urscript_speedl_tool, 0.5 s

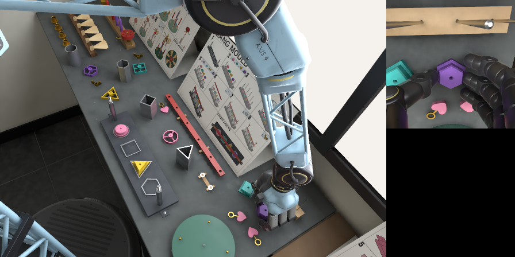R 269 878 326, 2 100 -3, 44 -3 -90, 36, tips 0 -30 176, 30 28 178, 0 29 178, -30 28 178. Camera 905, 5 82 57, 100 -6 0

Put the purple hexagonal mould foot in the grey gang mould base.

speedl(in_tool([0.000, 0.001, -0.017, 0.00, 0.00, 0.00]), a=5)
rq_move(224)
set_thumb([0.000, 0.014, -0.004])
set_index([0.000, -0.005, -0.001])
set_middle([0.000, -0.010, -0.002])
set_ring([0.000, -0.005, -0.001])
